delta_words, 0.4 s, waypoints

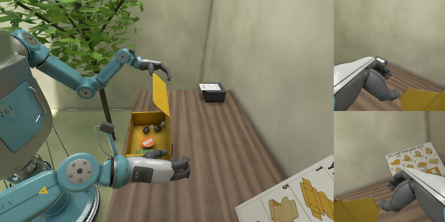R 20 360 274, 45 51 73, 87 -7 -49, 42, tips 15 19 124, 21 77 125, 4 75 125. L -12 362 735, 53 50 -68, -79 0 -61, 44, tips 15 -17 125, 21 -76 126, 4 -76 125. Base. Camera 562, 1 60 80, 100 -1 0

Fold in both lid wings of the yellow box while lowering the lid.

R down 2 tipaway 3 cw 1 tipleft 3 open 2t500498500i500498500m500500500 L right 0 tipaway 0t500500500i500500500m500500500 B500500500
